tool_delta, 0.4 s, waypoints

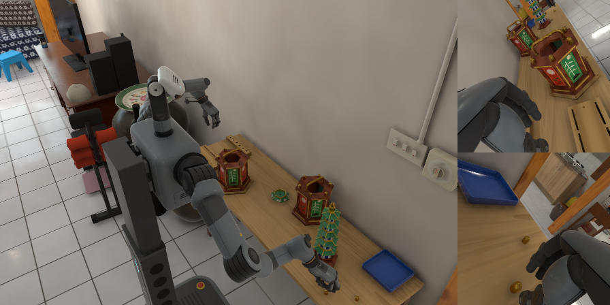R 323 1286 851, 4 100 -2, 88 -5 -47, 27, tips 17 25 124, 25 69 124, 6 69 124, -13 40 66. L -150 1120 1795, 0 100 0, -79 0 62, 27, tips 17 -25 123, 25 -68 125, 6 -68 125, -13 -40 67. Base. Camera 1345, -3 59 80, 100 4 0

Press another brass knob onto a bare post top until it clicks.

R501501502t500500500i500499500m500500500r500500500 L500500500500500500499t500501500i500500500m500500500r500500500 B500500500
